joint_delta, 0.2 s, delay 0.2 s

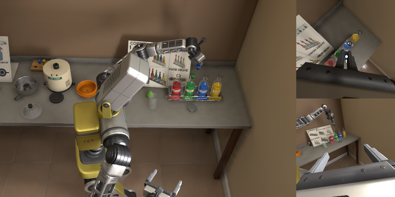R joints -35 27 71 134 -51 82 -53, 250 -323 300, 65 75 -16, 76 -64 7, 110. L joints 93 44 -69 68 -117 90 40, 626 366 316, 46 18 -87, 36 -93 0, 9. Torso joints 402. Base. Camera -55 -957 1588, 19 64 -75, 98 -21 6

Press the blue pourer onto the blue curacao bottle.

L451474501425525397362491 B500500500
